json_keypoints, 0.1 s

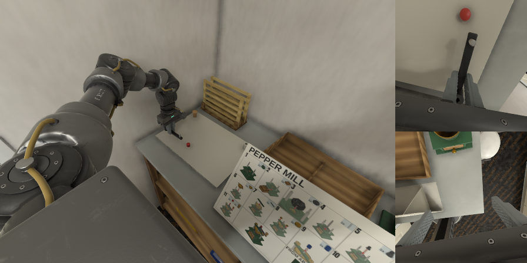R 517 -365 1166, 0 0 -100, 0 -100 0, 110. L 516 603 888, 0 0 -100, -100 -1 0, 14. Base. Head 42 44. Camera 112 56 1526, 53 48 -70, 67 -74 0
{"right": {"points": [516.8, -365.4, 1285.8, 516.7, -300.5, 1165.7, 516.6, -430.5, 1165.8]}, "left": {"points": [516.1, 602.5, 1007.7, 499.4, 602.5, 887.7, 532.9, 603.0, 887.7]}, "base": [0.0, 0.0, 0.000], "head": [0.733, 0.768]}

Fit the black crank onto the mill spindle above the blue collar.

{"right": {"points": [516.1, -366.1, 1285.9, 516.1, -301.1, 1165.9, 516.1, -431.1, 1165.9]}, "left": {"points": [523.7, 597.5, 1062.6, 513.9, 596.0, 942.6, 533.6, 599.6, 942.6]}}
